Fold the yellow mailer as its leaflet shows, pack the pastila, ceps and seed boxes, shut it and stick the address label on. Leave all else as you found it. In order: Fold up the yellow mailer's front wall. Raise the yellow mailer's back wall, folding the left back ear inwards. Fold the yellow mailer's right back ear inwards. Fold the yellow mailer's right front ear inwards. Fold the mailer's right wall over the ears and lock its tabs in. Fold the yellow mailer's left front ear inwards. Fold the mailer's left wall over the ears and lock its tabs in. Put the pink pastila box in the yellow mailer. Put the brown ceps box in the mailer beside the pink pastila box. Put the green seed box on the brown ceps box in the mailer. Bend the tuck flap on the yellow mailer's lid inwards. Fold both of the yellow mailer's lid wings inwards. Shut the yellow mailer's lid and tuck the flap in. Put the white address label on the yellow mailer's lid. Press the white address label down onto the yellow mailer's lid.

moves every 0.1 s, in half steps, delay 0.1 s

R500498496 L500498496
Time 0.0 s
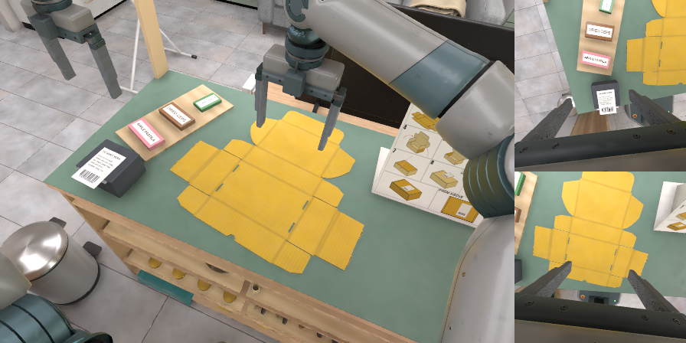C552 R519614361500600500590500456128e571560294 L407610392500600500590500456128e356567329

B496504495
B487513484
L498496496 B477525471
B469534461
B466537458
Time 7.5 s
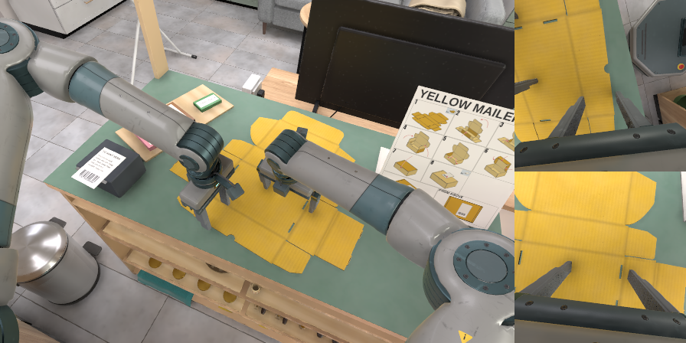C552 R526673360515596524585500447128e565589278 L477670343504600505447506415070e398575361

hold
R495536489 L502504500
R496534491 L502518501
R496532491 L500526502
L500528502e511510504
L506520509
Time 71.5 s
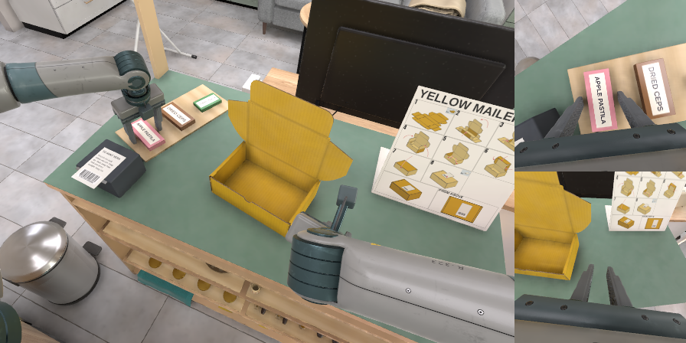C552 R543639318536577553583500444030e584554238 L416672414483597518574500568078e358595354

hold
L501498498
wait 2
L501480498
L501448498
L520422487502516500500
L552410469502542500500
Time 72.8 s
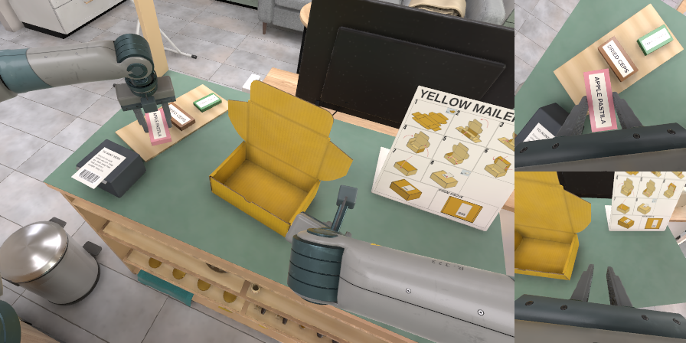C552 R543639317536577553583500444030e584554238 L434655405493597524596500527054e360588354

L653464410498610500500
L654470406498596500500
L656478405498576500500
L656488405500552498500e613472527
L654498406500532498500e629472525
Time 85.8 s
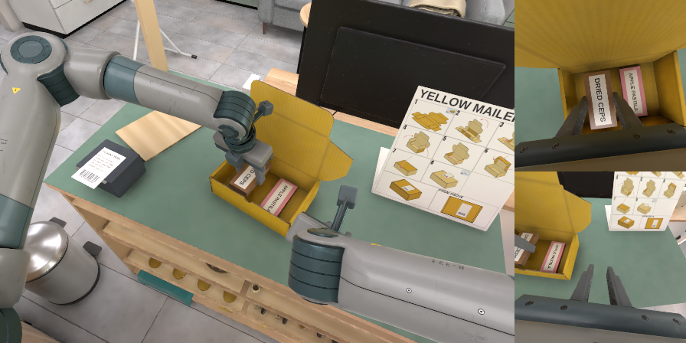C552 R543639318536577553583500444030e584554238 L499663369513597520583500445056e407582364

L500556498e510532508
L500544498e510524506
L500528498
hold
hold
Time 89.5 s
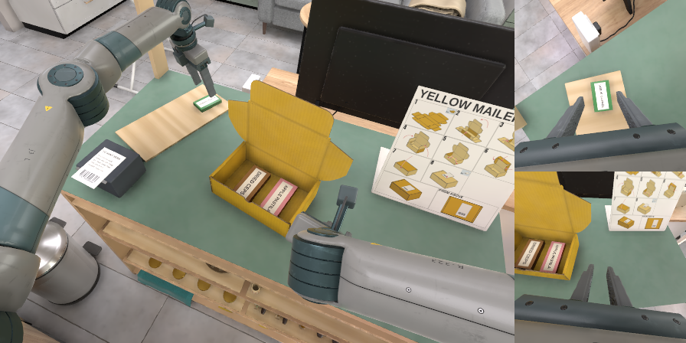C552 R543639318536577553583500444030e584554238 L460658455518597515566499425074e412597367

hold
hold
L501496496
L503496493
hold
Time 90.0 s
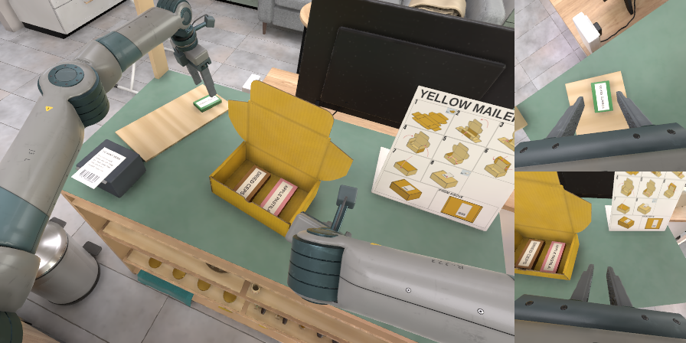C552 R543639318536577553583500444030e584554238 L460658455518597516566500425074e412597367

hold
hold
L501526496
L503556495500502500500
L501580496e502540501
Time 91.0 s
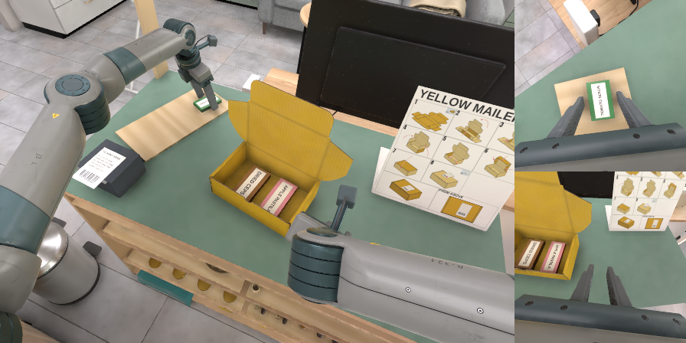C552 R543639318536577553583500444030e584554238 L461672455518597516566500425074e410603367

hold
L499498496
hold
L499498496
hold
hold
L499496496500500500466
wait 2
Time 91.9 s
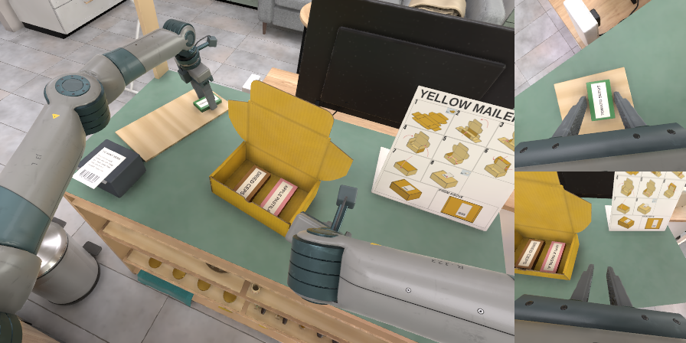C552 R543639318536577553583500444030e584554238 L461672455518597516566500425051e410603368

hold
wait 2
L499480494
L501448494
L501426479502498500500
L502424456500496500500
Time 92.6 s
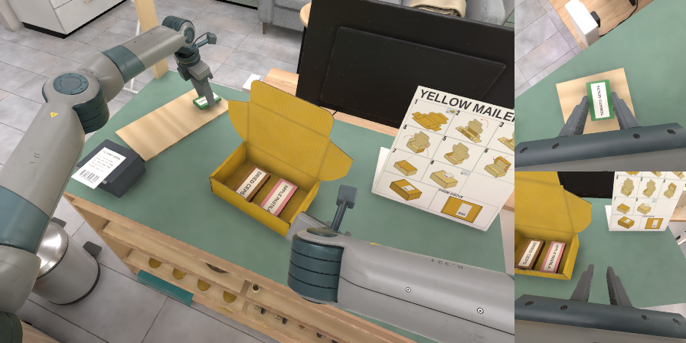C552 R543639318536577553583500444030e584554238 L460670455518597516566500425050e410602367

L502436432500492500500
L504448411500490500500e411456488
L507458389500488500500e403458482
L508466371498486499500e404460477
L510468350498484499500
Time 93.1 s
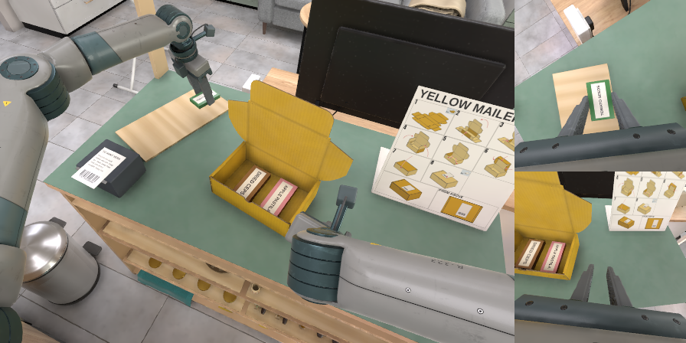C552 R543639318536577553583500444030e584554238 L461657440517597518570501429050e394593365

L508468334498484499500
L509468323498482500500
L511468321496482501500
L525472321496482499500e472472484
L543476327496484499500e502466491
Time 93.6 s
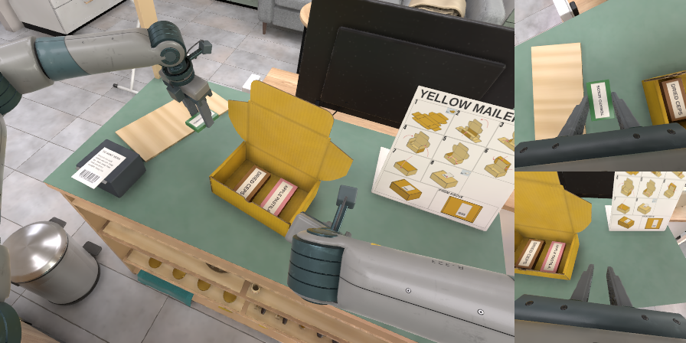C552 R543639317536577553583500444030e584554238 L463651408515597521579501438050e376586360

L575486340496488501500e546462503
L604494358496492501500e588464514
L628504379498494500500e622468520
L641510394e640470518
L632512413
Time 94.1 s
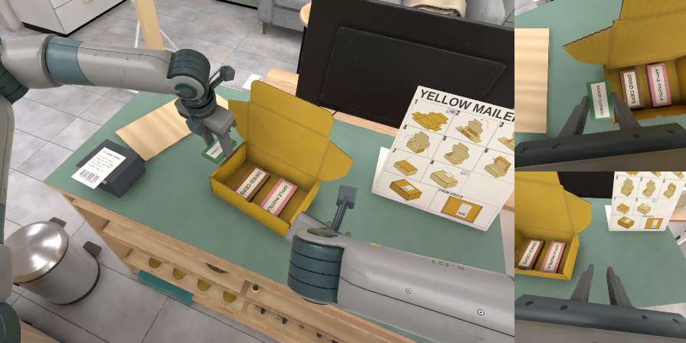C552 R543639318536577553583500444030e584554238 L481649379513597521583501444050e385579360

L611510431
L573506454
L539502474
hold
hold
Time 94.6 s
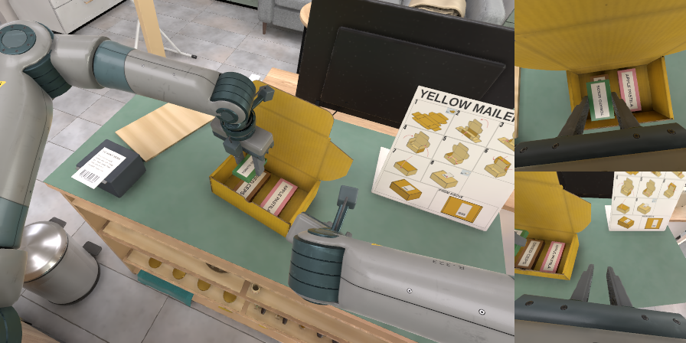C552 R543639317536577553583500444030e584554238 L499651368513597521583500445050e405576362

hold
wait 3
L500498500
hold
L500498500
hold
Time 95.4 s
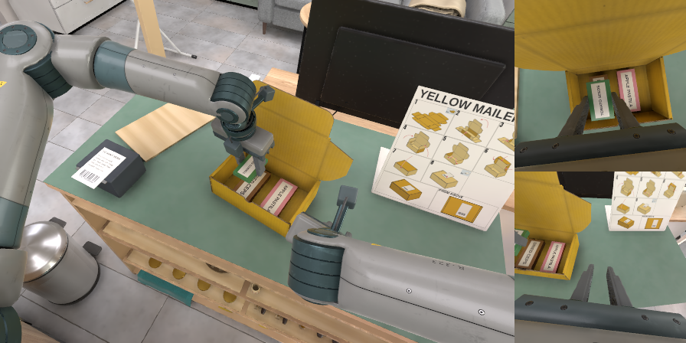C552 R543639317536577553583500444030e584554238 L499651368514597520583500445050e406576362

hold
L500528500
L500558502
L500580502e511538512
L502582501
L502568500
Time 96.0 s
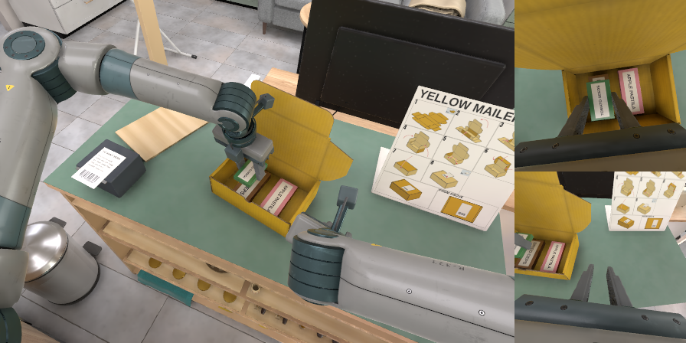C552 R543639317536577553583500444030e584554238 L499658369513597520583500445050e406580363

L501552498
L500532498
hold
hold
L500500498
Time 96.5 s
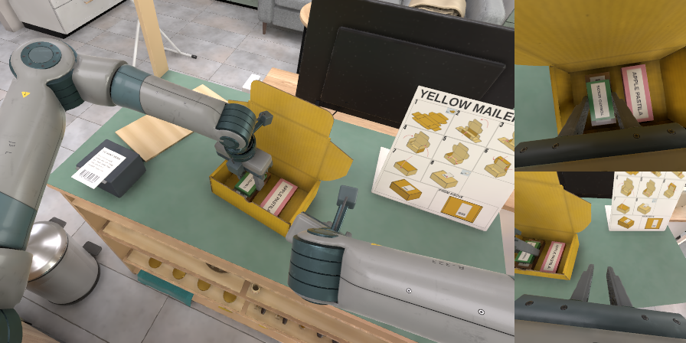C552 R543639317536577553583500444030e584554238 L499669369513597520583500445050e408585365

hold
hold
L500498498500500500520
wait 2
L500498498
L499480496
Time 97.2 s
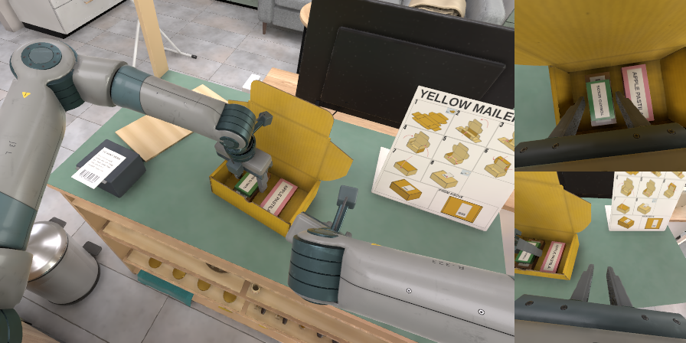C552 R543639317536577553583500444030e584554238 L499669369513597520583500445070e408585365

L499448494
L496412491
L491386490e486442483
L482384484502500500500
L472396476505500497500
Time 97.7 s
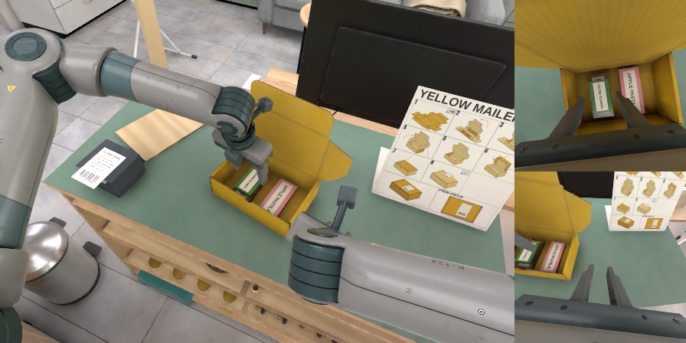C552 R543639318536577553583500444030e584554238 L499658368514597520583500445070e406580363

L471424474
L479456482
L489480490502500500500
L497494497
hold
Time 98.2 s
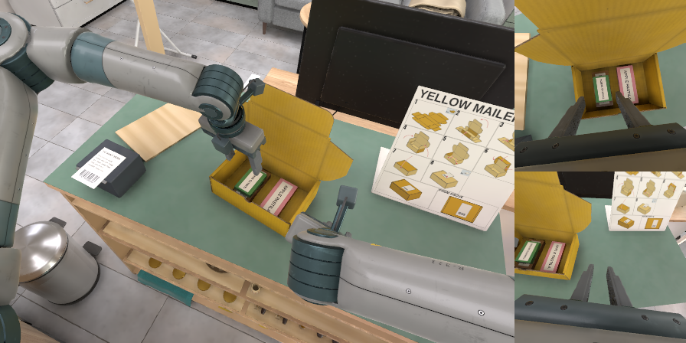C552 R543639317536577553583500444030e584554238 L494644365515596523583500445070e400572361

hold
B499500501
B491496507
B477490518
B464483528
B458480533
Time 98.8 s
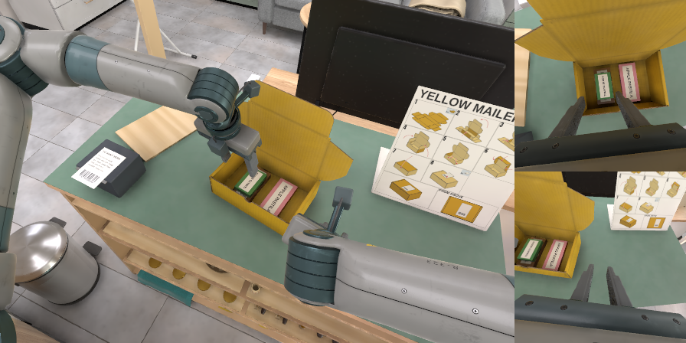C552 R542639317535577553584500445030e582554237 L492645364515596523584500446070e396572355

B461482530
B472488521
B488495510
hold
hold
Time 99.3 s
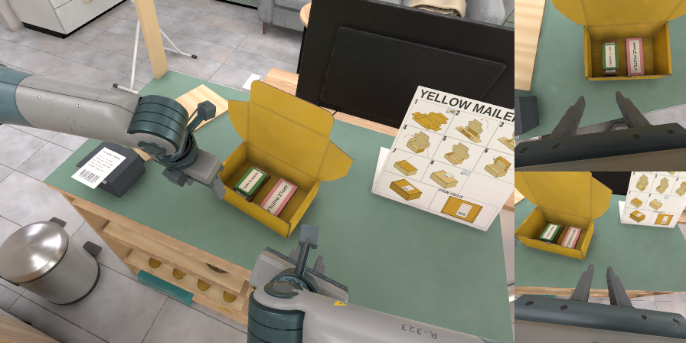C552 R527638304530576557589500454030e576554231 L473643346513596525589500454070e381572332

hold
hold
hold
hold
hold
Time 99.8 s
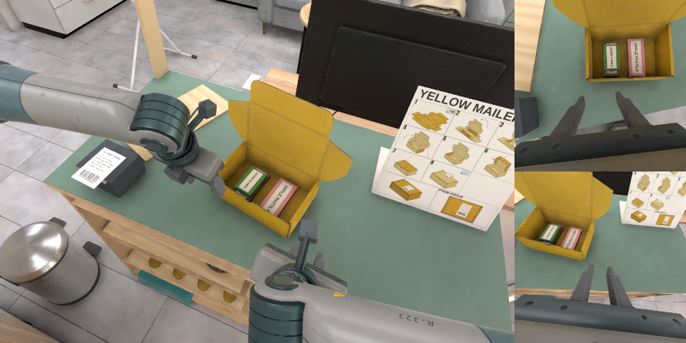C552 R527638306530577557589500454030e576553231 L473644347513596525589500454070e380572333

hold
hold
hold
R501506524506502497500 L514482514505524505500
R505516554509504495500 L528466535507550511500
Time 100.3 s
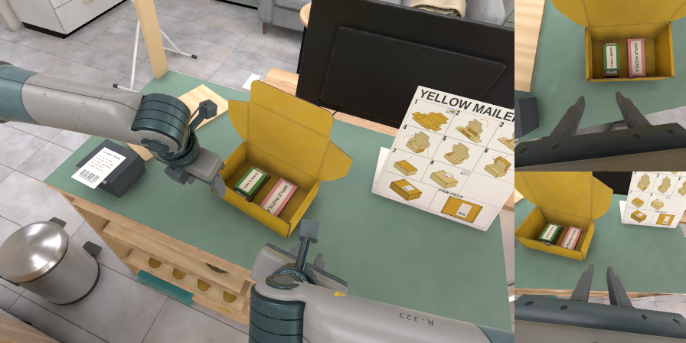C552 R527639306530577557589500454030e576554231 L474644347513596525589500454070e380572333

R507524578513506492500 L547448557512578517500
R507526588515508490500e468534566 L557438570515596522500e553490504
R507526590517508490500e466536567 L564426575517608524500e563486502
R507524590517508490500e464538565 L564418575519612526500e568484500
R507524592519508490500e464544565 L561406571519612526500e572482497
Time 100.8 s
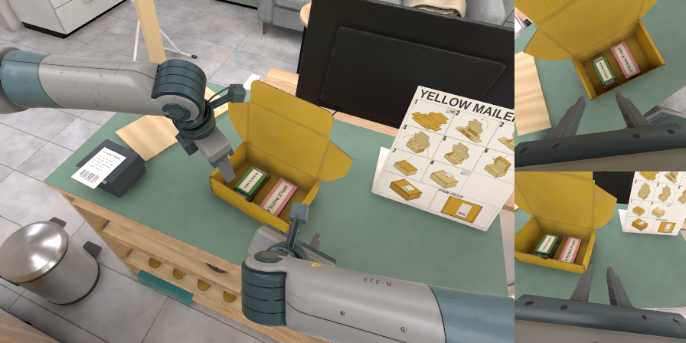C552 R529643320536571561587499450030e571559241 L482635358514596524555513417070e388571333

R507526594519508490500e462548565 L559394567521610526500e574478493
R507526592519506490500e463548561 L554380560523604523500e575470487
R504522584517506492500e464546555 L547370553523598521500e574462481
R504516562513504494500e473536540 L547370557523586519500e584462478
Re485524524 L555380568520574516500e604468475
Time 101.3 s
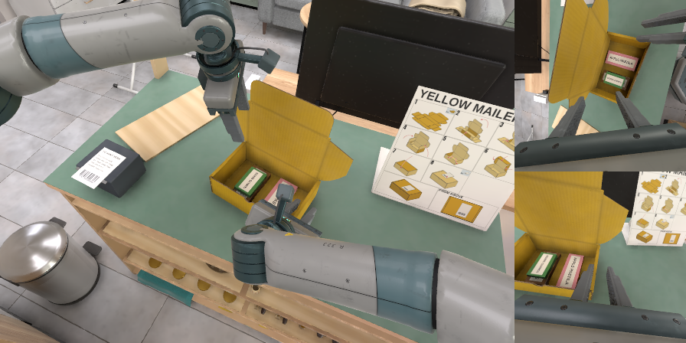C552 R530649339544561566584499445030e564567254 L494614372517595525481528406070e402565331

R502502514 L560410575516552512500
L560446577509530507500
L546474563
hold
L510496517504500500500
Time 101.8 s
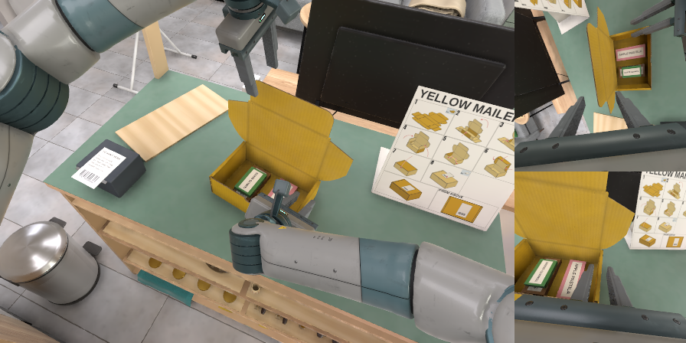C552 R531650343545558568583500444030e562570257 L505597386518595526448532421070e424562326

hold
hold
hold
hold
hold
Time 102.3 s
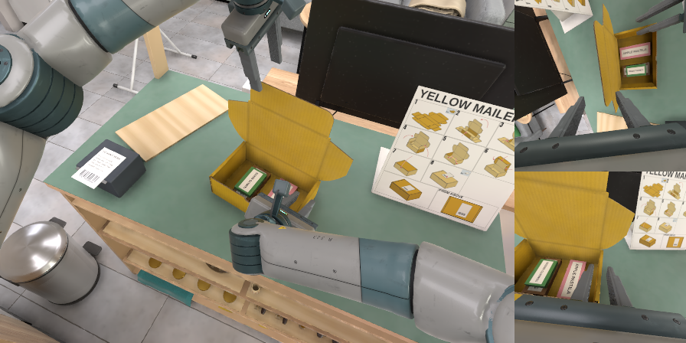C552 R530650343545558568583500445030e562570257 L506597389519594527448533422070e426562326

L499498494
hold
hold
hold
R500502498 L500502498500500500474
R504518503 L500522498
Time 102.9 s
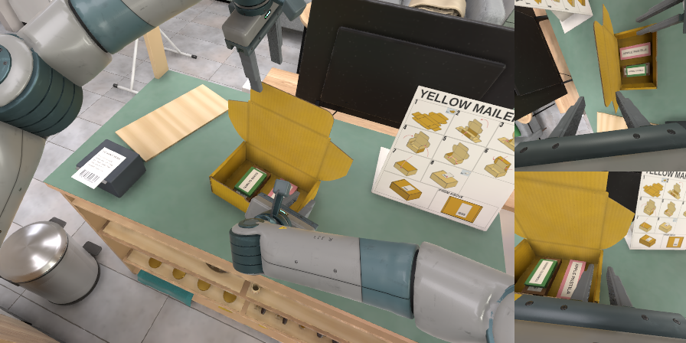C552 R531650343545558568583500444030e562570257 L506597389519594528448533422070e426562326

R509538509 L500546498
R514556514 L500566498
R514564518e500550520 L502576500e482534520
R514562518e498548520 L502572500
R512556515e498544518 L502566498
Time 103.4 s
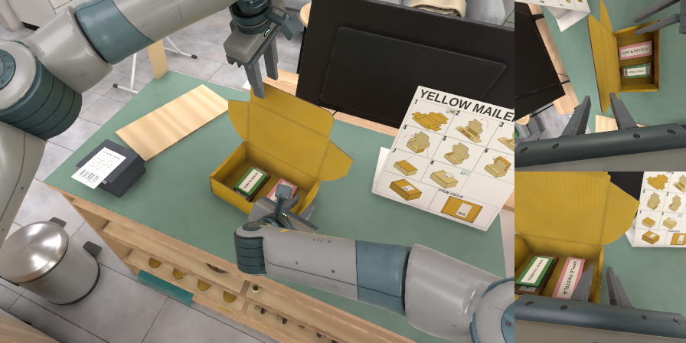C552 R532658346545558568583500444030e563576259 L506606389519594528448533422044e423566329

R509538509 L502544496
L502524496
R502506500
hold
hold
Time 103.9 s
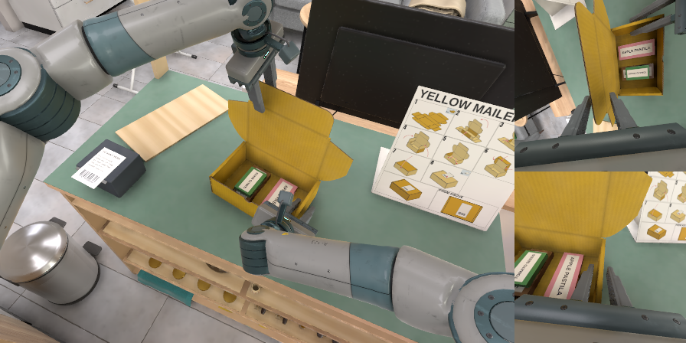C552 R534665348545558568583500444030e563581261 L507615389519594528448533422044e420569331

hold
R500498498500500500470 L493498489500500500460
L487498479500500500460
L487496479502500500465
L493496489504500498500
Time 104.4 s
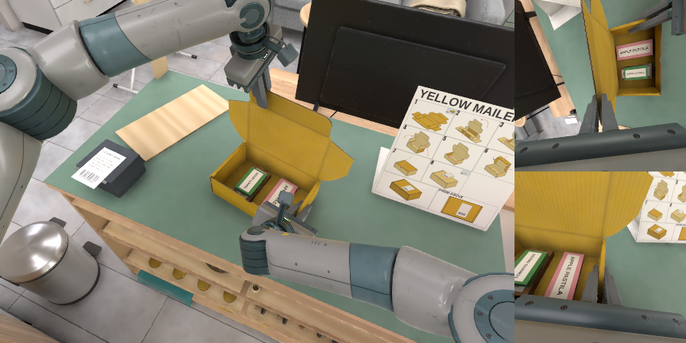C552 R534666348545558568583500444009e563581261 L506615387518594527448533421003e419569331

L500498502519498488500
L507502511534498478500
L510504515545500470500
L510504515548500468500
L510508517554500465500
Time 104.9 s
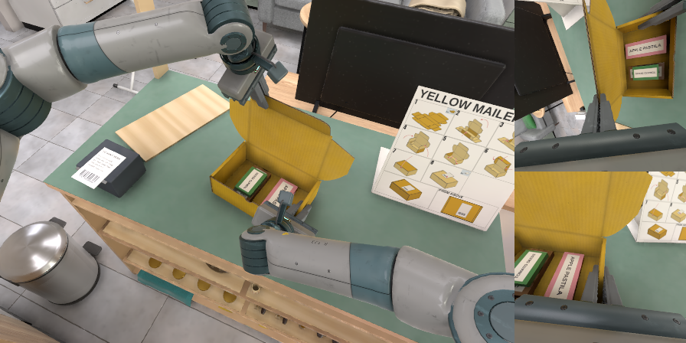C552 R534666348545558568583500444009e563581261 L506616389529586542453551428002e409570333

L512510519558500463500
L514512518558500463500
L514512518554500465500e458554515
R502498496502500498500 L516514518550500468500
L516516518549500470500
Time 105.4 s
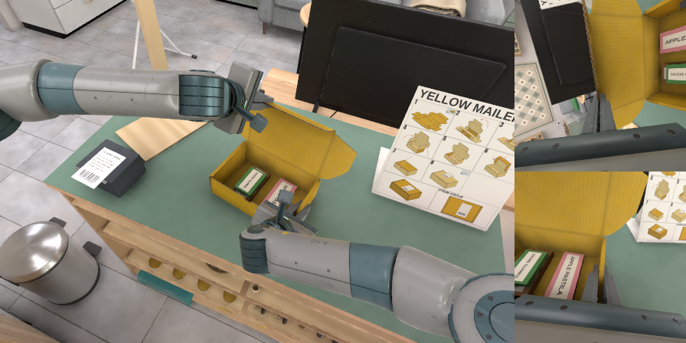C552 R534666348545558568583500445009e563581261 L508618392545558568468582452002e393577336

L514516518545500470500
L514516516539500475500
L517514520532500480500
L515512520524500485500
L497504494513500492500
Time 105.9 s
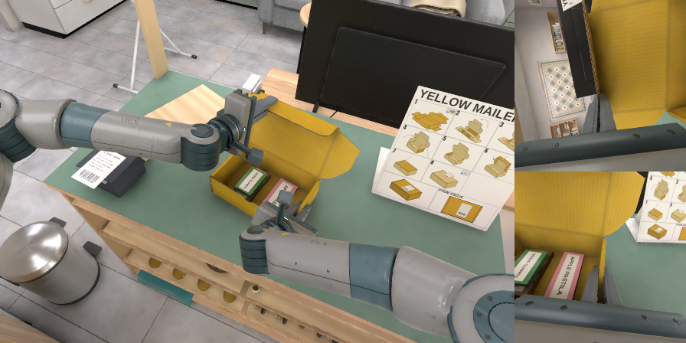C552 R534666348545558568583500444009e563581261 L512621397554522581488597482002e391593340

L476492465502500498500e480500498
L460484440494500503500e467478494
L453484431493500505500e465474492
L453492429491500507500e467476492
L451498427489500507500e465476490
